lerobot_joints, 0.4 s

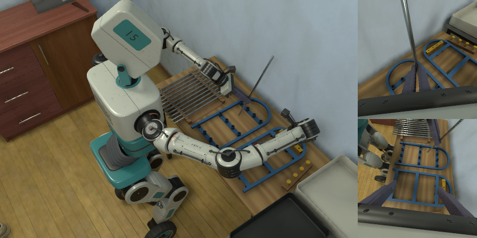R joints 110 68 -106 60 128 -98 -92, 477 -444 961, 2 54 -84, 100 -4 0, 128. L joints 90 4 -97 83 56 -49 61, 573 -167 886, 53 -48 -70, -58 -81 12, 8. Torso joints 284. Base. Camera -246 -1008 2189, 29 56 -78, 84 -54 -8
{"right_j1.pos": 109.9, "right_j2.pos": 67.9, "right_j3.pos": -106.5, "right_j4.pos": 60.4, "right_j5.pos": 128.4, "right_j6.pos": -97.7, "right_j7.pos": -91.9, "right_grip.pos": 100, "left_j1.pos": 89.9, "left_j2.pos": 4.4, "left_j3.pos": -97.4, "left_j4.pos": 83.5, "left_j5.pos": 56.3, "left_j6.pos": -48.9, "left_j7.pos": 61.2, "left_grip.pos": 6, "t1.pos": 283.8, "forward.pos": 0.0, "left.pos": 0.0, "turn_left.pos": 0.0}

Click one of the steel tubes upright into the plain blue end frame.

{"right_j1.pos": 109.7, "right_j2.pos": 68.0, "right_j3.pos": -106.5, "right_j4.pos": 60.5, "right_j5.pos": 128.5, "right_j6.pos": -97.5, "right_j7.pos": -92.0, "right_grip.pos": 100, "left_j1.pos": 82.6, "left_j2.pos": 0.6, "left_j3.pos": -98.6, "left_j4.pos": 74.9, "left_j5.pos": 32.2, "left_j6.pos": -34.8, "left_j7.pos": 65.5, "left_grip.pos": 0, "t1.pos": 285.4, "forward.pos": 0.0, "left.pos": 0.1, "turn_left.pos": 0.0}
